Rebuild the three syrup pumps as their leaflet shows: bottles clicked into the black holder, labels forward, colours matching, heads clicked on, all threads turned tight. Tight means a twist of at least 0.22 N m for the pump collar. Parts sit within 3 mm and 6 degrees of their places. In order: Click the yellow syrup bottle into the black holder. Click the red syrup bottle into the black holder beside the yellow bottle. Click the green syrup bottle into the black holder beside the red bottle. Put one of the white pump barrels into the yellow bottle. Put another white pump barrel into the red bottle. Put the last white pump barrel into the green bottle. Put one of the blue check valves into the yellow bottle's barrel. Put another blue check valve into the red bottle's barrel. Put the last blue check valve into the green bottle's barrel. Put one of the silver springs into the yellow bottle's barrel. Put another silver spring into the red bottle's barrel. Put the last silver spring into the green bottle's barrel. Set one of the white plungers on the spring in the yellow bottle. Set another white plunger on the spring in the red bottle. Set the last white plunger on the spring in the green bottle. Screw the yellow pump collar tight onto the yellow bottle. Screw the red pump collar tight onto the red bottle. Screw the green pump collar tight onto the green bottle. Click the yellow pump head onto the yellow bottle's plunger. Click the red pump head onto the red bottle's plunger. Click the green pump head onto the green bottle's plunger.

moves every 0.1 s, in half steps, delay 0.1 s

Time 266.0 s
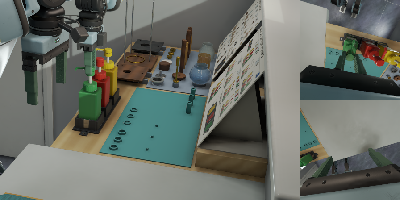C525 R453603475499600500471500404110e394572430 L465632576501600500518500598025e478576652

L499518502
L499520502e500500500
L499522502e501502498
L499522502
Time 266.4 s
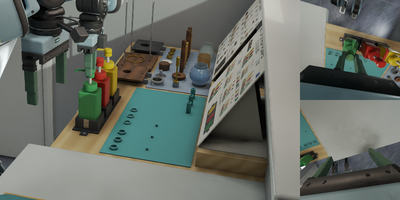C525 R453603475499600500471500404110e394572430 L465633576500600499518500598025e478576652

L499522502
hold
L500508500
L500500500
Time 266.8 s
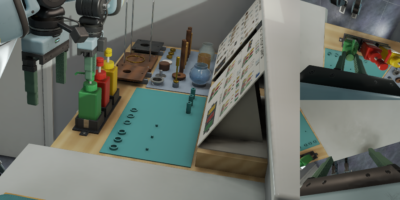C525 R453603475499600500471500404110e394572430 L465636576500600500518500598025e478577652

L500496500
L500492500
L502492501
L502490501
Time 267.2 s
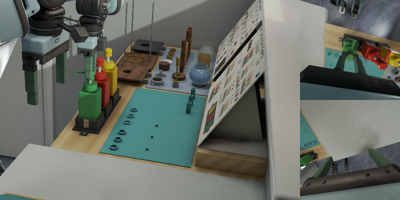C525 R453603475499600500471500404110e394572430 L465634576500600500519500598025e478577652

L500490500
L500490500
L500490500
L500492500
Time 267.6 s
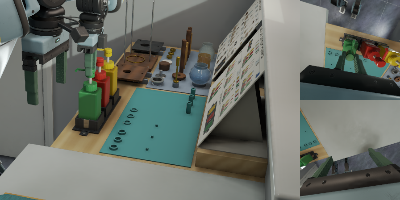C525 R453603475499600500471500404110e394572430 L465632576500600500518500598025e478576652

hold
hold
L500500500
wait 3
L500500500500500500515
hold
